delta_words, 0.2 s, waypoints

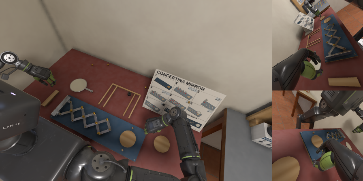R 127 750 195, -4 100 -1, -98 -4 -20, 15, tips 15 26 124, 15 68 126, 6 44 74, -10 40 66, -21 39 59. L -511 678 468, 1 100 0, -100 1 7, 22, tips 15 -29 124, 24 -65 125, 6 -66 125, -10 -40 66, -22 -39 60. Base. Camera 838, 5 84 54, 100 -6 0

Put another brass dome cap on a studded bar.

R right 93 down 1 near 26 cw 15 close 1t500500500i500500500m500500500r500500500l500500500 L left 1 away 1 tipaway 0 open 1t500500500i500501500m500500500r500499500l500500500 B500500500
